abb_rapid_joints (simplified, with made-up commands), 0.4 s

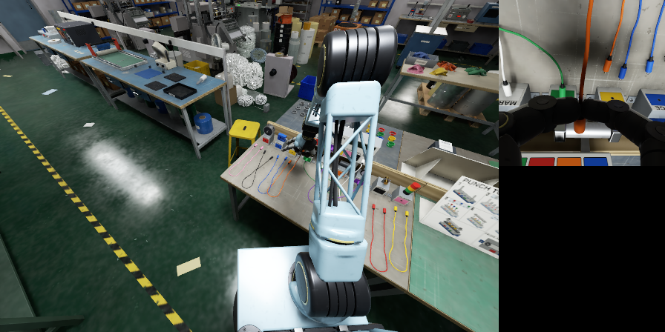R joints 2 35 -13 110 12 22 -77, 733 -158 168, 24 -10 -97, 58 81 6, 0, tips 0 -13 158, 30 108 169, 0 8 161, -30 106 170. Torso joints 543. Base. Camera 17 200 901, 65 -3 -76, -5 -100 0
MoveAbsJ [1.7,34.7,-13.2,110.0,12.4,21.6,-76.8], v10, fine, tool0;
g_MoveTo 0.0;
Set_thumb [0.0,-13.3,157.9];
Set_index [30.3,108.2,169.2];
Set_middle [0.0,8.4,160.7];
Set_ring [-30.3,106.4,170.2];
Set_torso [543.4];
Set_base [0.0,0.0,0.0];

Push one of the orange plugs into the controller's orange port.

MoveAbsJ [6.3,37.4,-12.0,101.8,11.5,26.6,-79.7], v200, fine, tool0;
g_MoveTo 0.2;
Set_thumb [0.0,-10.1,156.0];
Set_index [30.3,106.9,170.1];
Set_middle [0.0,3.3,157.0];
Set_ring [-30.3,106.6,170.1];
